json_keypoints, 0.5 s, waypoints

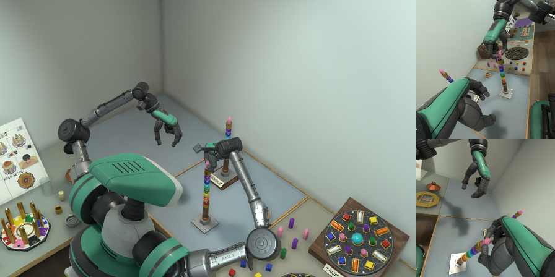R 451 1 1081, -10 10 -99, 52 85 4, 3, tips 18 34 106, 19 59 108, 6 44 66, -10 42 59, -22 40 54. L 423 202 1086, -23 -21 -95, -69 72 1, 39, tips 15 -20 125, 24 -74 125, 6 -74 126, -10 -40 66, -21 -39 59. Base. Camera -437 -871 2257, 55 54 -64, 72 -69 4
{"right": {"points": [463.5, -11.4, 1199.8, 445.1, -8.7, 1080.7, 457.0, 10.9, 1081.5], "thumb": [17.5, 33.6, 106.0], "index": [18.5, 58.7, 107.9], "middle": [6.1, 44.4, 66.3], "ring": [-9.7, 41.8, 59.1], "little": [-21.5, 40.4, 53.5]}, "left": {"points": [450.4, 226.4, 1199.8, 402.1, 223.0, 1086.0, 443.1, 180.0, 1085.5], "thumb": [15.1, -19.8, 124.8], "index": [23.7, -74.2, 125.4], "middle": [6.5, -74.2, 125.7], "ring": [-9.9, -40.4, 66.1], "little": [-21.3, -39.0, 59.5]}, "base": [0.0, 0.0, 0.000]}

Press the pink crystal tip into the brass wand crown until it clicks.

{"right": {"points": [466.5, -9.0, 1197.7, 448.6, -4.6, 1078.7, 459.0, 12.5, 1079.5], "thumb": [19.5, 44.6, 101.0], "index": [20.5, 46.7, 101.9], "middle": [6.1, 44.5, 66.4], "ring": [-9.8, 41.1, 59.8], "little": [-21.0, 40.4, 54.3]}, "left": {"points": [448.9, 226.4, 1199.3, 401.5, 223.5, 1085.1, 442.1, 180.1, 1084.9], "thumb": [15.2, -20.1, 124.9], "middle": [6.4, -74.3, 125.7], "ring": [-9.9, -40.4, 66.3], "little": [-20.5, -39.2, 59.3]}, "base": [-0.1, 0.0, 0.000]}
